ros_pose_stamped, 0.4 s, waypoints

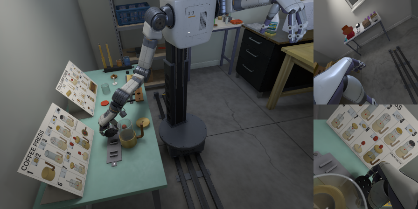R 268 -639 57, -1 -1 -100, -5 -100 1, 37, tips 15 10 124, 15 81 126, 6 44 69, -10 40 61, -21 39 55. L 610 -13 544, 0 0 -100, -100 0 0, 96, tips 15 12 123, 21 -106 124, 4 -106 125, -13 -107 122, -28 -104 102. Base. Camera 1015 -647 776, -72 29 -63, 43 90 -8
right_pose: {position: {x: 0.2684, y: -0.6394, z: 0.0573}, orientation: {x: 1.000, y: -0.027, z: -0.005, w: 0.003}}
right_gripper: {position: 0.0375}
right_thumb: {thumb_x: 0.0148, thumb_y: 0.0101, thumb_z: 0.1243}
right_index: {index_x: 0.0153, index_y: 0.0814, index_z: 0.1256}
right_middle: {middle_x: 0.0061, middle_y: 0.0438, middle_z: 0.0686}
right_ring: {ring_x: -0.0097, ring_y: 0.0398, ring_z: 0.0609}
right_little: {little_x: -0.0206, little_y: 0.0390, little_z: 0.0548}
left_pose: {position: {x: 0.6102, y: -0.0128, z: 0.5441}, orientation: {x: 0.707, y: -0.707, z: 0.000, w: 0.000}}
left_gripper: {position: 0.0960}
left_thumb: {thumb_x: 0.0151, thumb_y: 0.0120, thumb_z: 0.1231}
left_index: {index_x: 0.0211, index_y: -0.1057, index_z: 0.1242}
left_middle: {middle_x: 0.0040, middle_y: -0.1062, middle_z: 0.1253}
left_ring: {ring_x: -0.0125, ring_y: -0.1069, ring_z: 0.1216}
left_little: {little_x: -0.0281, little_y: -0.1044, little_z: 0.1022}
base: {forward: 0.0000, left: 0.0000, turn_left: 0.000}

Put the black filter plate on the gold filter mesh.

right_pose: {position: {x: 0.2624, y: -0.6400, z: 0.1586}, orientation: {x: 1.000, y: -0.024, z: -0.006, w: -0.001}}
right_gripper: {position: 0.0231}
right_thumb: {thumb_x: 0.0159, thumb_y: 0.0265, thumb_z: 0.1225}
right_index: {index_x: 0.0166, index_y: 0.0644, index_z: 0.1235}
right_middle: {middle_x: 0.0061, middle_y: 0.0438, middle_z: 0.0636}
right_ring: {ring_x: -0.0097, ring_y: 0.0408, ring_z: 0.0579}
right_little: {little_x: -0.0210, little_y: 0.0401, little_z: 0.0516}
left_pose: {position: {x: 0.6101, y: -0.0126, z: 0.5442}, orientation: {x: 0.707, y: -0.707, z: 0.000, w: 0.000}}
base: {forward: -0.0002, left: 0.0001, turn_left: 0.000}
